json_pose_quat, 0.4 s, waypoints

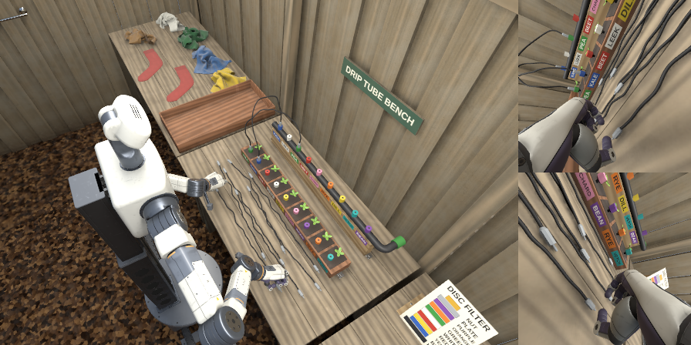R 367 -432 857, 8 -47 -88, 100 7 5, 11, tips 17 28 106, 17 65 108, 6 44 74, -10 40 66, -21 39 60. L 339 134 859, 3 47 -88, -100 -4 -5, 12, tips 18 -28 106, 17 -66 107, 6 -44 74, -10 -41 66, -22 -39 60. Base. Camera 94 -792 2204, 28 53 -80, 88 -47 -1
{"right": {"position": [0.367, -0.432, 0.857], "rotation": [0.193, 0.668, 0.704, -0.147], "gripper": 0.011, "thumb": [0.017, 0.028, 0.106], "index": [0.017, 0.065, 0.108], "middle": [0.006, 0.044, 0.074], "ring": [-0.010, 0.040, 0.066], "little": [-0.021, 0.039, 0.060]}, "left": {"position": [0.339, 0.134, 0.859], "rotation": [0.185, -0.705, 0.666, 0.156], "gripper": 0.012, "thumb": [0.018, -0.028, 0.106], "index": [0.017, -0.066, 0.107], "middle": [0.006, -0.044, 0.074], "ring": [-0.010, -0.041, 0.066], "little": [-0.022, -0.039, 0.060]}, "base": [0.000, 0.000, 0.000]}

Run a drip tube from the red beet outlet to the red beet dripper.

{"right": {"position": [0.368, -0.430, 0.819], "rotation": [0.193, 0.670, 0.701, -0.149], "gripper": 0.012, "thumb": [0.018, 0.028, 0.107]}, "left": {"position": [0.339, 0.135, 0.819], "rotation": [0.185, -0.702, 0.670, 0.154], "ring": [-0.010, -0.041, 0.065], "little": [-0.021, -0.039, 0.060]}}
